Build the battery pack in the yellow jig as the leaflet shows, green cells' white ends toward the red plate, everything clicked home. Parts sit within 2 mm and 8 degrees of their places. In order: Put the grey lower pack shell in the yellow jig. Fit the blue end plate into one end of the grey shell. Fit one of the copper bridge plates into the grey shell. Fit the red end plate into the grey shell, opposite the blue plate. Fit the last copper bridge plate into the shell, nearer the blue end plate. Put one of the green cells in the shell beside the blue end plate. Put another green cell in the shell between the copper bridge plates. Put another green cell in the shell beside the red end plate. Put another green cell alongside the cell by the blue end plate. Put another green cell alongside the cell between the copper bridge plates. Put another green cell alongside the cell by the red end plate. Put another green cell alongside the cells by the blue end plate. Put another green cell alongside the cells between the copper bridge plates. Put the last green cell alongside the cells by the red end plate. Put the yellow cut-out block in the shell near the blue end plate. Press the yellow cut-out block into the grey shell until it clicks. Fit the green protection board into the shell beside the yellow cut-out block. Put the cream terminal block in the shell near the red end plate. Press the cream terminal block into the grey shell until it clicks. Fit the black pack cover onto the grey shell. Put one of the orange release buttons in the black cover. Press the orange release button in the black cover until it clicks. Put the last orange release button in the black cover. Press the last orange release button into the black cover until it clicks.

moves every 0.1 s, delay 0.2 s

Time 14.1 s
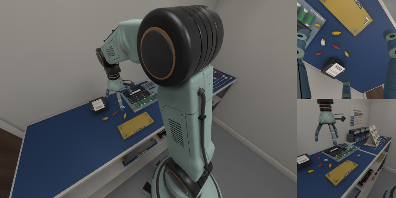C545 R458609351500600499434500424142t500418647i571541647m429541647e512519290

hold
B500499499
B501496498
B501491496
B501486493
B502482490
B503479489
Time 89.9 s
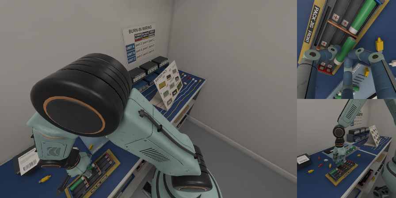C545 R422660274497600502424496565011t500480647i506508643m493508644e480532275

hold
R499505501
R499510501i493492495m507492495
R499511500499500500500t500510495i497495497m503495497
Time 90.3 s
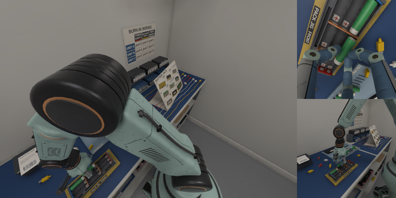C545 R422661274497600502424496565011t500480647i506508643m493508644e479532275

R500509500t500504498i505499501m495499501
R501505499t500499499i511502503m489502503
R502500498t500499500i512503504m489503503
Rm490502502
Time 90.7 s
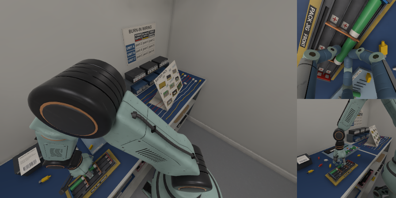C545 R422665274497600501424497565014t500480647i508509644m491509644e477534276

Ri504501501m493502502
Rm496501501
hold
R500500500t500499500i502501500m496502501
R500493500i501501500
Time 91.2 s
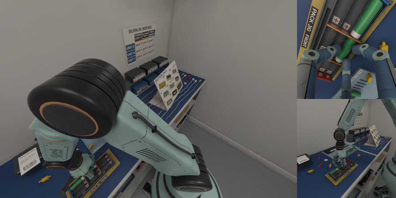C545 R422665274497600501424497565027t500479647i518510647m481510646e477534276

R500485502500501500500
R501480509500506500500m501500500
R501478518500512500500
R502483529499522499500m502499500
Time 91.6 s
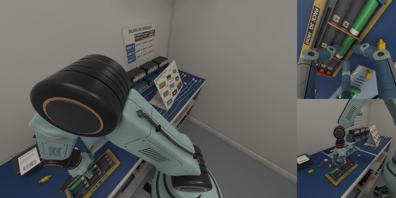C545 R422661274497600501425497566030t500478647i520511647m478512647e479532276

R502489538498532499500
R502494543499537499500
R503497545499538500500
R503499545499538500500
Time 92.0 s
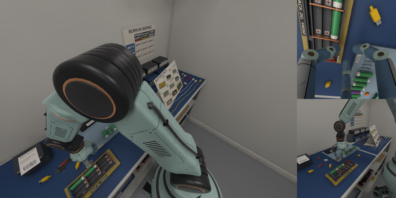C545 R423654288498600500456499590029t500478647i519511647m480511647e484529280

R503500545500538499500
R503503545500538499500
R503505544500538499500
R503508542500536499500
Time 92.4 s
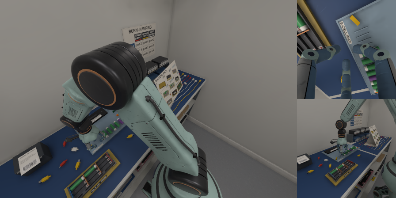C545 R424653308499600500513500599029t500478647i519511647m480511647e484531288

R503513536500531500500
R502516525500521500500
R501515513501510500500
R500509505501503500500
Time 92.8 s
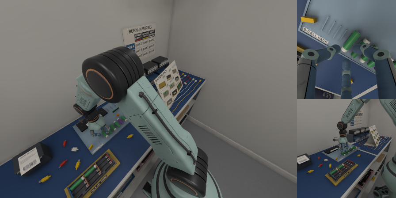C545 R425658325500600499559501581029t500478647i519511647m480511647e482536297

R500503501
hold
hold
R500508500
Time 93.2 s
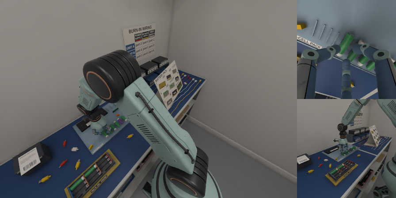C545 R425661327500600499564501577029t500478647i519511647m480511647e480538299

R500515499501501500500
R500517499
R500515500
R501510500
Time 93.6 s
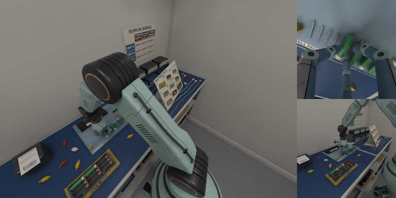C545 R425665327500600500564500577029t500478647i519511647m480511647e478540300

hold
hold
Rt500506500i495498500m505498500
hold
